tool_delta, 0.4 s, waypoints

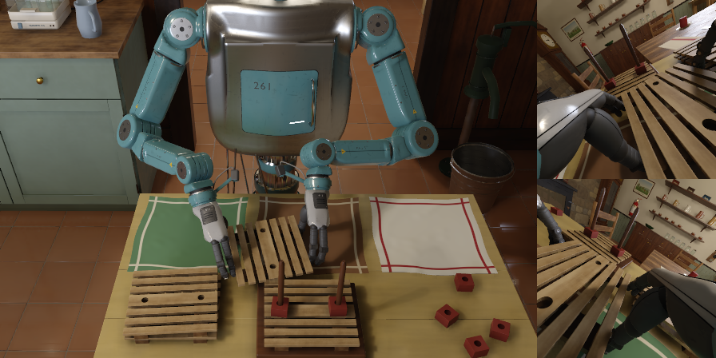R -91 943 890, 25 96 -9, 14 -13 -98, 94, tips 15 -7 124, 21 102 126, 4 102 125. L 93 943 926, -20 96 -18, -26 12 96, 92, tips 15 5 124, 22 -102 124, 4 -101 125. Base. Camera 1779, 0 62 78, 100 0 0

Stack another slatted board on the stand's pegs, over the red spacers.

R510488501505501499489t501508502i500496501m500497501 L501514498496500499498t508499500i503503502m500500500 B500500500
